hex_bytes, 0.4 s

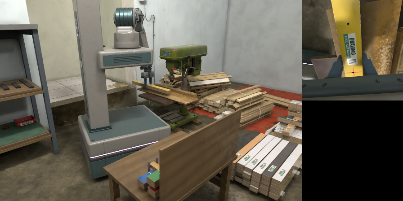R -29 493 1797, 4 100 -4, 75 0 67, 40. Base. Camera 831, 0 33 94, 100 1 0

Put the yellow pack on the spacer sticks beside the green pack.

7016E27CA800800800BA3800800800
